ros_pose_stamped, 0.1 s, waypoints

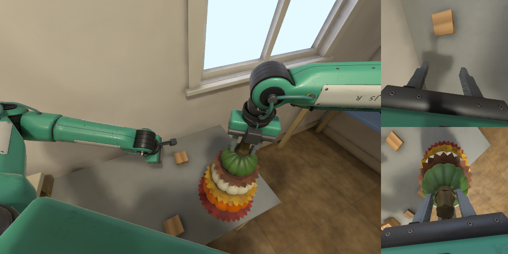R 426 -63 425, 0 0 -100, 1 -100 0, 46. L 496 262 175, 37 1 -93, -91 -22 -36, 61. Base. Camera 134 21 792, 67 17 -72, 24 -97 0
right_pose: {position: {x: 0.4265, y: -0.0625, z: 0.4250}, orientation: {x: -1.000, y: -0.003, z: -0.001, w: 0.001}}
right_gripper: {position: 0.0461}
left_pose: {position: {x: 0.4956, y: 0.2617, z: 0.1754}, orientation: {x: -0.767, y: 0.613, z: -0.143, w: 0.123}}
left_gripper: {position: 0.0611}
base: {forward: 0.0000, left: 0.0000, turn_left: 0.000}

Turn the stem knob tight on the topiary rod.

right_pose: {position: {x: 0.4268, y: -0.0625, z: 0.4248}, orientation: {x: -0.938, y: -0.347, z: 0.000, w: 0.000}}
left_pose: {position: {x: 0.4959, y: 0.2611, z: 0.1757}, orientation: {x: -0.769, y: 0.611, z: -0.143, w: 0.118}}
base: {forward: 0.0007, left: -0.0002, turn_left: 0.000}
